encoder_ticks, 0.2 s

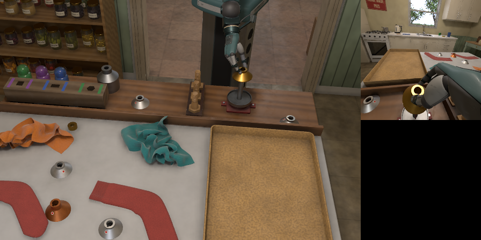R joints -36 23 131 -24 50, 464 339 196, 1 58 -81, 100 -3 0, 16, tips 15 26 125, 16 69 125, 7 45 62. Torso joints 701. Base. Camera 1675 824 1163, -60 -38 -70, -54 84 0
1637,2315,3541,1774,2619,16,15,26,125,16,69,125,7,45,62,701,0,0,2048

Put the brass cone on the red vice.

1636,2341,3541,1747,2620,1,16,34,123,17,62,124,7,45,62,701,0,0,2048
